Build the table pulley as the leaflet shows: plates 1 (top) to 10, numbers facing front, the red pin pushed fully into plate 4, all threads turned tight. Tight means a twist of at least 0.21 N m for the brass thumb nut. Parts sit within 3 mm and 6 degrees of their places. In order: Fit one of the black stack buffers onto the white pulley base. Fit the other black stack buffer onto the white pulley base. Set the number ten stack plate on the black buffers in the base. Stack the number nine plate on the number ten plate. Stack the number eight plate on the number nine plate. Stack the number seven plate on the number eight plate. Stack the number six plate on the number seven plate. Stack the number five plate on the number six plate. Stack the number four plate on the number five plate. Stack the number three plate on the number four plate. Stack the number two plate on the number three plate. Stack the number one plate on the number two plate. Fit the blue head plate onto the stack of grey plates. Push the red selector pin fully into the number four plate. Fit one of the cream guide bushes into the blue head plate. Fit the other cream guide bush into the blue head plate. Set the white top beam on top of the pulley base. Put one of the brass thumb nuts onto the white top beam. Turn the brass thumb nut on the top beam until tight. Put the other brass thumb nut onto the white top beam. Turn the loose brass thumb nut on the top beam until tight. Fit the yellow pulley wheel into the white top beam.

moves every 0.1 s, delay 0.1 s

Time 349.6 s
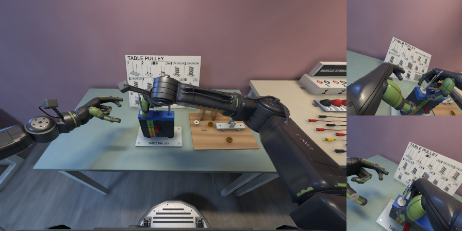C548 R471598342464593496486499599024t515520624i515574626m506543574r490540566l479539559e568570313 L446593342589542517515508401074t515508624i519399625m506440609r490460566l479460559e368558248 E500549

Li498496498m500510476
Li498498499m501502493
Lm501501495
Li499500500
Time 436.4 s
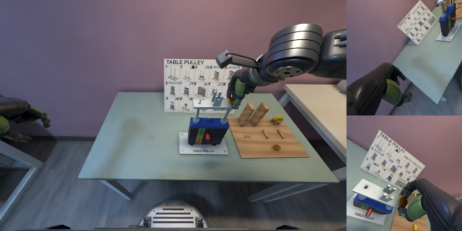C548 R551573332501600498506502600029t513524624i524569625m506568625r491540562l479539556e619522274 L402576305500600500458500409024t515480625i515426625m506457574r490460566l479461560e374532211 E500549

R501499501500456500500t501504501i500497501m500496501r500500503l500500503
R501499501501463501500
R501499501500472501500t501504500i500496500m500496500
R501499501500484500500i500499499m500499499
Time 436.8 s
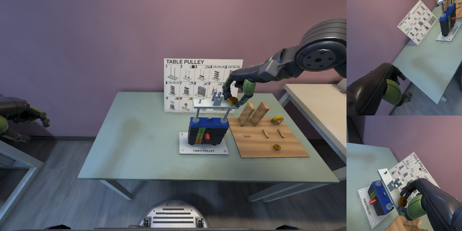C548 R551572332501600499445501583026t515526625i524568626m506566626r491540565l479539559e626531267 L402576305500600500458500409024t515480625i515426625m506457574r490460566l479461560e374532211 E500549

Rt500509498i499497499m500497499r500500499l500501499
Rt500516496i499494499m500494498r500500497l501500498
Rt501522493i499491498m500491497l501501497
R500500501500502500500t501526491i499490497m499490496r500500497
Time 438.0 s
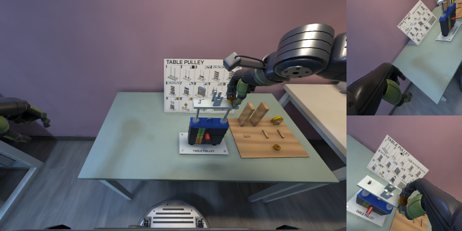C548 R551573332500600499514501599020t515528624i524563625m506564625r490540558l479540553e618520275 L402576305500600500458500409024t515480625i515426625m506457574r490460566l479461560e374532211 E500549

R500500501499549499500t501507498i500498499m500497499r499500500
R501500500500537499500t501500500i500501500m499500500r500499501l500500501
R501501500500516499500t501498500i500502500m500502500
R501501500499491500500t501496500i500504500m500504500
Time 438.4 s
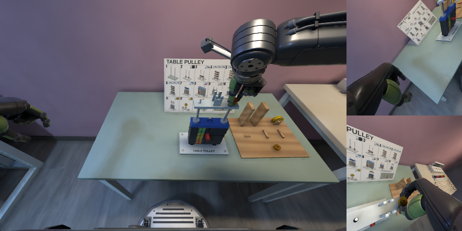C548 R552572332501600500576500565022t514527624i524564625m506565625r490540558l478541552e602510286 L402576305500600500458500409024t515480625i515426625m506457574r490460566l479461560e374532211 E500549

R501501500499470500500t501495500i500506501m500505500r500500502l501499502e525510485
R502500499500455500500m500504500r500500503l501499504
R502499499500448500500i500503500r500499503l500499503e541526470
R501499499500446501500t499500500i500501500r500501505l500500503
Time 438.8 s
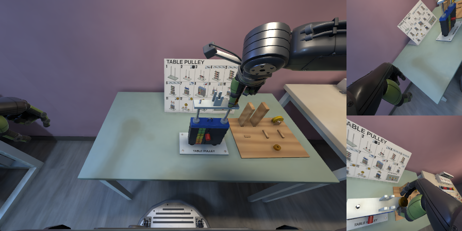C548 R552573332501600499546501589032t515523624i524569626m506570625r490540560l479540554e611515281 L402576305500600500458500409024t515480625i515426625m506457574r490460566l479461560e374532211 E500549

R501499500500448501500t500501500l500500503
R501500500500452501500r500501503l500500502
R501499501501455501500t500506500i500495500m500495500r500500502l500499502e515520484
R501499501501462501500r500500502
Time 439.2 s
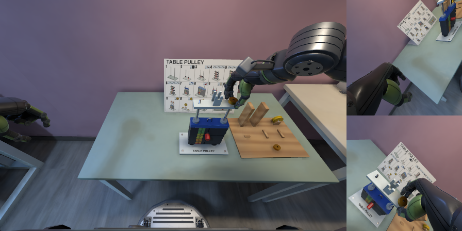C548 R551573332501600498463502593032t515523624i524570626m506571625r490540565l478539558e625529268 L402576305500600500458500409024t515480625i515426625m506457574r490460566l479461560e374532211 E500549

R500499500500474501500t500505500i500499500m500495500
R500500500500497500500t500501500i500499500m500499500
R501500501500519500500t500509498i499496499m500497499r500500499l501501499
R500500500500534499500t501519494i499490497m500493497r500500497l501501498
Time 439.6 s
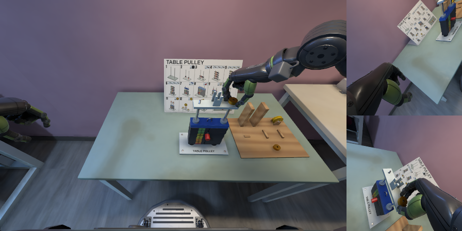C548 R551573332501600499440501580025t515526625i524567626m506566625r490540566l478539559e626531267 L401576305500600500458500409024t515480625i515426625m506457574r490460566l479461560e374532211 E500549

R500500500500543499500t502526491i498487496m500489495l501501497e487478511
R499500501500548500500t504523492r500500497
R499499501500551500500t505523492m499490496r500500497l500500498e470467525
R500499501500553499500t506523492l500500498
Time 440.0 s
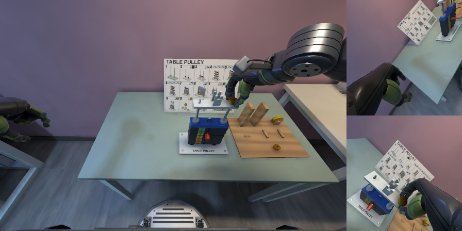C548 R551573332500600498495502600020t512530624i523564625m507564624r490540563l479540556e621523272 L402576305500600500458500409024t515480625i515426625m506457574r490460566l479461560e374532211 E500549

R500499501500555499500t506521493i499489497m499491497r500500498
R500499501500548499500t503510498i500495499m500496499e458475527
R500499501500538499500t499500500i500501500m501501500r500500501l500500501
R500499501500516499500t500498500i499502500m501503500
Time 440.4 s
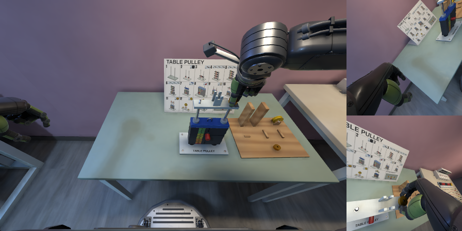C548 R552573332500600499570501571020t512529624i524565625m506564625r491540561l479540554e603510285 L402576305500600500458500409024t515480625i515426625m506457574r490460566l479461560e374532211 E500549

R501500501500491499500t501496500i499504500m501504500
R501500500500470500500
R502500499499455501500i500502500e537520475
R502500499500448500500
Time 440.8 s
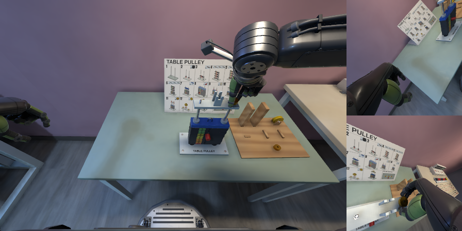C548 R551573332501600499554501584028t512525624i523568625m507568625r491540562l479540556e611514280 L402576305501600500458500409024t515480625i515426625m506457574r490460566l479461560e374532211 E500549

R501499500500446500500t500499500r500500501l500500501
R501499500500448501500
R501499500500451501500t501499500i500501500m500501500r500500502l500500502e523526477
R501499501501456501500t503505500i501496500m500496500r499500503l500499503
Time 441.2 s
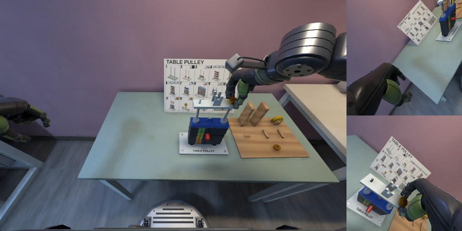C548 R551573332501600498479502598029t512524624i523569625m507568625r491540563l478540556e624527269 L402576305500600500458500409024t515480625i515426625m506457574r490460566l479461560e374532211 E500549

R501499501501463501500
R501500501500474501500t502502500r500500502
R500500501500497500500t500502500i500501500m500501500
R500500500500519500500t501513497i499496499m499496499r500500499l501501499
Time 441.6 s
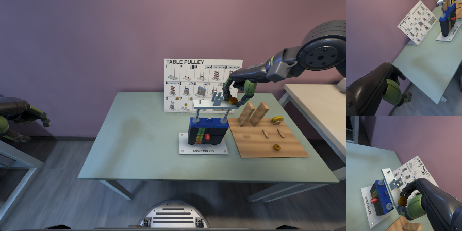C548 R551573332500600499438501578024t515526625i524565625m507565625r490540566l478539559e626531267 L402576305500600500458500409024t515480625i515426625m506457574r490460566l479461560e374532211 E500549

R500500499500534500500t502524492i498490497m499491496r500500497l501501497e492484504
R499500500500542500500t504529489i498487496m499488495
R499500501500548499500t504526490r500500497
R499499501500551499500i498487496m500489496r500500497l500500498e470467526
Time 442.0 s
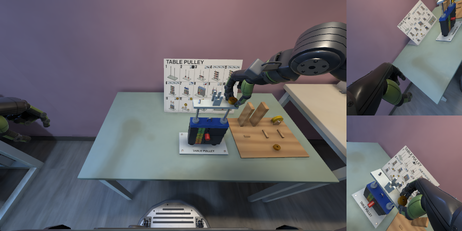C548 R552573332500600499476501597020t514529624i524565625m506564624r490540564l479540557e624526269 L401576305500600500458500409024t515480625i515426625m506457574r490460566l479461560e374532211 E500549

R499499502500554499500t504524491l500500498
R499499502500555499500t504522493i498488497m500490497r500500498
R499499502500549499500t502511497i499495498m500496498e458475528
R500500501500538499500t501500500i500501500m499500500r500500501l500500501
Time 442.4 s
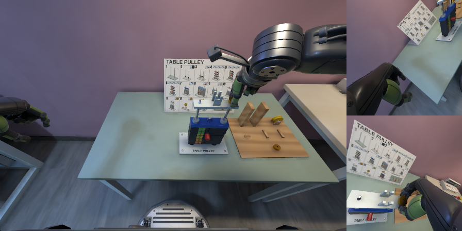C548 R552573332500600498552501586020t513529624i523564625m506563624r490540561l479540555e609513281 L402576305500600500458500409024t515480625i515426625m506457574r490460566l479461560e374532211 E500549

R500500501501516499500t501498500i500503500m500502500
R500500501500492500500t502497500i500505500m500504500
R501500501500470500500
R502500500500455500500t501498500i500502500e537519475
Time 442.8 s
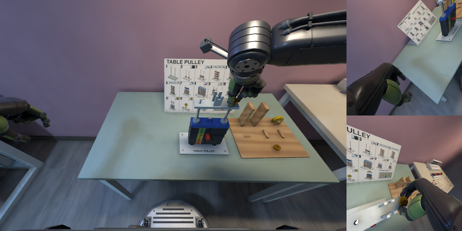C548 R551573332501600499567501574026t513526624i523568625m506567625r490540562l478540555e607512283 L402576305501600500458500409024t515480625i515426625m506457574r490460566l479461560e375532211 E500549

R502499499500448500500
R501499499500447501500
R501500500500449501500t500499500m500501500r500500502l500500501e531531473
R501499501500452501500t501499500i500501500l500500502
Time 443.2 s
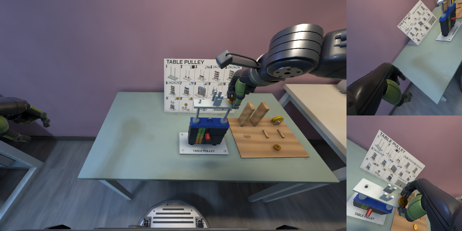C548 R551573332501600498497502600029t513525624i523569625m506568625r490540562l478540556e622524271 L402576305500600500458500409024t515480625i515426625m506457574r490460566l479461560e374532211 E500549

R501499501500455501500t502504501i500497501m500497501r500500504l501499504
R501499500501463501500
R501499500501472501500i500496500m500496500
R501500501501484500500t500502499i500499499m500500499
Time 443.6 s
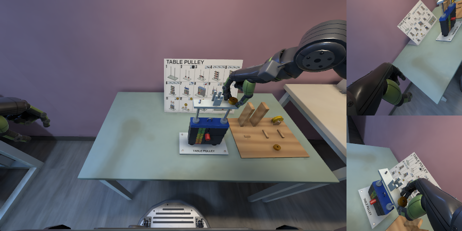C548 R551573332501600499445502583026t515526625i523567626m506566625r490540565l479539559e626531267 L402576305500600500458500409024t515480625i515426625m506457574r490460566l479461560e374532211 E500549

Rt500509498i500497499m500497499r500501499l500500499
Rt500517495i499493498m500494498r500500497l500500497
Rt501525491i499489497m500490496
R500500501500503500500t501527490i499488496m500489495r500500497l501500497
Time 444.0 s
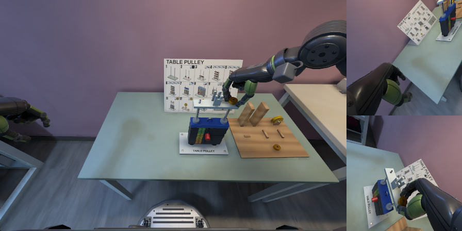C548 R551573332501600499434501575021t517528624i523564625m506564625r490540564l479539558e627532267 L402576305500600500458500409024t515480625i515426625m506457574r490460566l479461560e374532211 E500549

R500499501499512500500r500500497l501501497e498492499
R500499501499524500500t501525491m499489496r500500497
R500500501500535499500t501524492i498490497r500500497l500500498
R500500501500543499500t501521493i498491498m499491497r500500497l500500498
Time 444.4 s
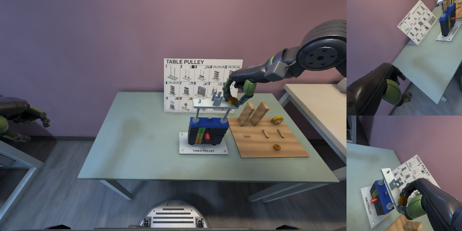C548 R551573332500600498448502585020t516529624i524563624m507564624r491540561l479540555e626530267 L402576305500600500458500409024t515480625i515426625m506457574r490460566l479461560e374532211 E500549

R500500501500548500500t501520494i498492498l500500498e479472519
R500500501500551500500t502518494i499493498m500492497r499501498l500501498
R500500501500553499500t502517495
R501500501500554499500t502515495i499494498m500493497e456468531
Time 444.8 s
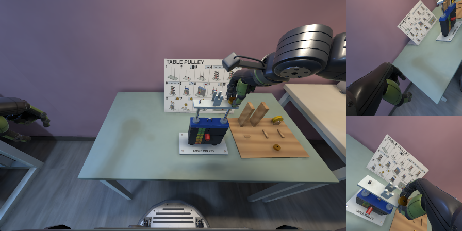C548 R551573332500600499524501597020t515529624i524563625m506564625r490540558l479540552e614516278 L402576305500600500458500409024t515480625i515426625m506457574r490460566l479461560e374532211 E500549

R501500501500548499500t501508498i499497499m500497499
R500500501500537500500t500501500i500501500m499500500r501499501l500499501
R501500500499516500500t500498500i500503500m500502500
R501500500499492500500t501496500i500505500m500504500
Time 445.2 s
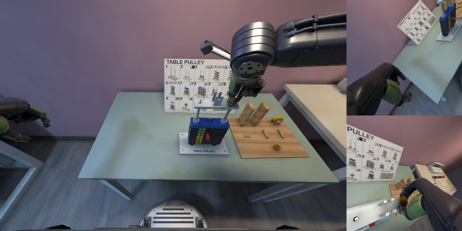C548 R552573332501600500574499568022t514528624i523563625m506565625r490540558l479540552e602510286 L402576305500600500458500409024t515480625i515426625m506457574r490460566l479461560e375532211 E500549

R501500499499470501500t501496500i500505500m500504500e524510484
R502500499500455501500m500503500
R502500499500448501500t500498500i500501500m500501500
R501500499500447500500i500501500r500500502l501500502e538531470
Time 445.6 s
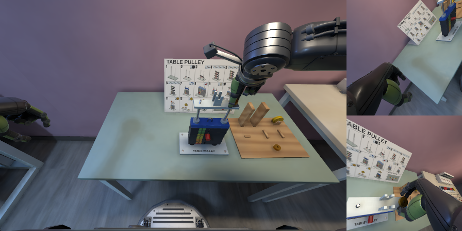C548 R552573332501600499536501593031t515524624i524569625m506569625r491540559l478539553e616518277 L402576305500600500458500409024t515480625i515426625m506457574r490460566l479461560e374532211 E500549

R501499500500448500500
R500499500500451501500m500501500r499501504l500501504
R500499501500455501500r499501504l500500503
R501499501501463501500l500500504e509514491
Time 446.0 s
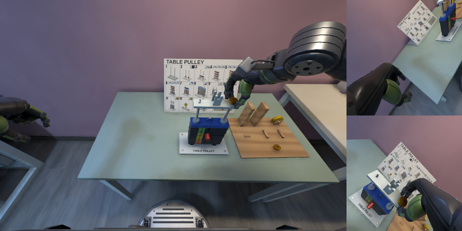C548 R551573332502600498471502596031t515523624i524570625m506569625r491540561l479539555e624527269 L402576305500600500458500409024t515480625i515426625m506457574r490460566l479461560e374532211 E500549

R501499501501471501500r500500502l500499503
R501500500500484501500r500500502l500500502
Rr500500502l500500501
hold
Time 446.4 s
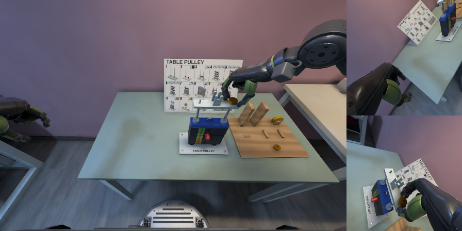C548 R551573332500600499433501575032t515523624i524570625m506570625r490540565l478539559e626532267 L402576305500600500458500409024t515480625i515426625m506457574r490460566l479461560e374532211 E500549

R500499500
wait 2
Rt500507500i500495500m500494500
Rt500503500i500500501m500499500
Rt501512497i499496499m500495498r500500498l501500499
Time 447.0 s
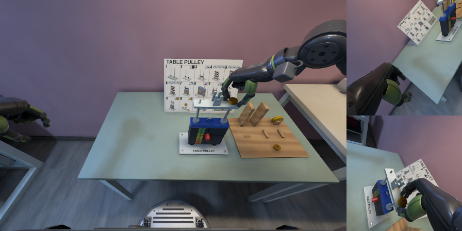C548 R551573332500600499434501575027t515525624i524568625m506568625r490540566l478539559e626531267 L402576305500600500458500409024t515480625i515426625m506457574r490460566l479461560e374532211 E500549

R501499501t500499500i500496500m500496500r500500501l501500500
Rm500497501r500500501
Rt499500500i500502500m500502501r500500501l500500501
Rt501514497i499498499m500498499r500500498l500500499
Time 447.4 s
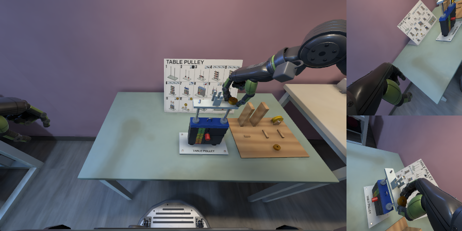C548 R551572333500600499434501575025t516525624i524565625m506565625r490540566l479539559e626531267 L402576305500600500458500409024t515480625i515426625m506457574r490460566l479461560e374532211 E500549

Rt502525492i499492497m500492496r500500497l500500497
R501500500500502500500t503529489i499488496m500488495r500500497
R500500501500510500500t502527490i499488496r500500497l501500497
R499499501500519500500t502527490i498487496m499488495r500500497
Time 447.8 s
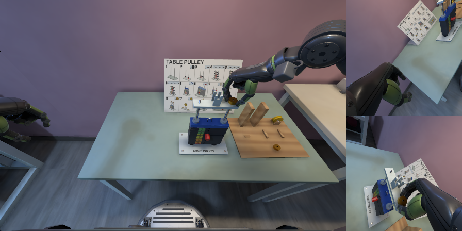C548 R552573332500600499434501576020t516529624i524565624m506564624r490540564l479539557e626531267 L401576305500600500458500409024t515480625i515426625m506457574r490460566l479461560e374532211 E500549

R499499501500523500500r500500497l501501498
R499499501500522500500r500500497l500500498
R500499502500513500500l500500498
Rt505528490r500501497l500500498
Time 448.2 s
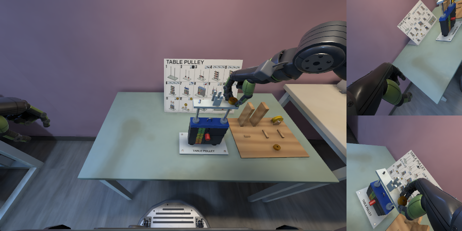C548 R552573332500600499460501591020t514529624i524564624m506564624r490540560l479540554e625529268 L402576305500600500458500409024t515480625i515426625m506457574r490460566l479461560e374532211 E500549

R500499502501501500500
hold
Rt506528489m500490496r499501498l500501499
R500499502500502500500
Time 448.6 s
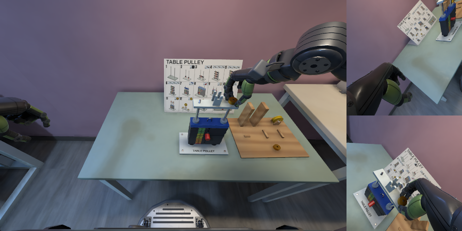C548 R551573332500600499463501593020t514529624i524564624m505563624r490541558l479540552e625529268 L402576305500600500458500409024t515480625i515426625m506457574r490460566l479461560e374532211 E500549

R500499502500511500500e495491503
R500500501500519500500r500502499l500501499
R499500501500523500500
R499499502500522500500
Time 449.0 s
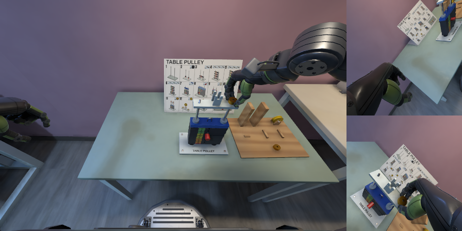C548 R552573332500600499481501598019t515529624i524564624m505563624r490542556l478541551e623525270 L402576305500600500458500409024t515480625i515426625m506457574r490460566l479461560e374532211 E500549

R500499502500513499500
hold
R500500502500501500500
hold
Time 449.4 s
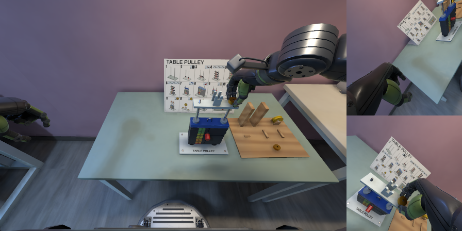C548 R552573332501600499497501600019t515529624i524564624m505563624r490543556l478542551e621523272 L402576305500600500458500409024t515480625i515426625m506457574r490460566l479461560e374532211 E500549

hold
R500500502500510500500
R500500502500519500500e487485510
R499500502500523500500
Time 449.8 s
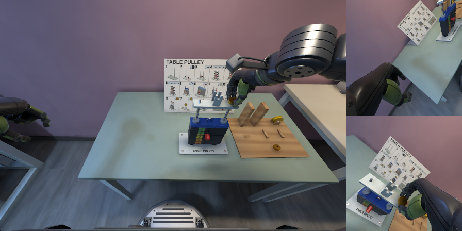C548 R552573332501600499507501600019t515529624i524564624m505563624r490543556l478542551e618520274 L402576305500600500458500409024t515480625i515426625m506457574r490460566l479461560e374532211 E500549

R500500502500522500500
R500500502500515500500
hold
hold
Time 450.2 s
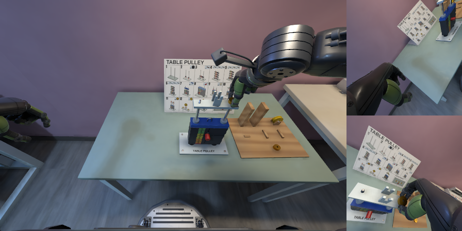C548 R552573332501600499531501595019t514529624i524564624m505563624r490543556l478542551e614516277 L402576305500600500458500409024t515480625i515426625m506457574r490460566l479461560e374532211 E500549

hold
R500500502500510500500t507528489i498487496
R500500502500519500500
R500500502500523500500e479486512
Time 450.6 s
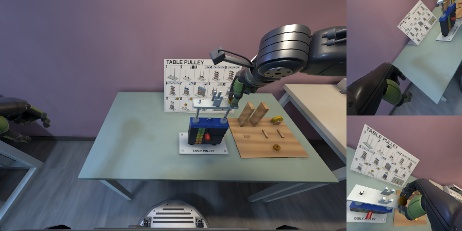C548 R552573332501600499537501593019t515529624i524564624m505563624r490543556l478542551e613515279 L402576305500600500458500409024t515480625i515426625m506457574r490460566l479461560e374532211 E500549

R500500502500522500500
R500500502500514500500
hold
R500500502500501500500
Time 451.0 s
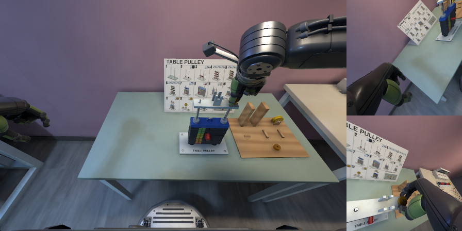C548 R552572332501600499562501579019t515529624i524564625m505563624r490543556l478542551e606511283 L402576305500600500458500409024t515480625i515426625m506457574r490460566l479461560e374532211 E500549

hold
Rt505521493i498490497m500492497
Rt502507498i499496499m500497499
Rt500499500i500501500m500501500
Rt500497500i500503500m500503500
